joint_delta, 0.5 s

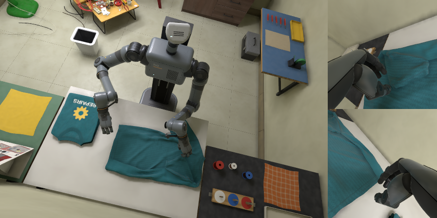R joints 6 54 -6 128 51 -65 12, 545 -248 146, 16 8 -98, 88 43 18, 23, tips 16 27 124, 25 67 125, 6 67 125, -14 67 121. L joints 18 11 -17 112 -22 -105 55, 560 247 121, 6 7 -100, -73 -68 -9, 26, tips 17 -25 123, 25 -68 125, 6 -68 124, -14 -68 121. Torso joints 620. Base. Camera 821 27 1324, -40 2 -92, -24 96 13

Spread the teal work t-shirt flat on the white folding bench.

R564469428473425485564508t500496500i500504500m500504500r500504500 L492505494514505485505499t500501500i500500500m500499500r500500501 B500500500
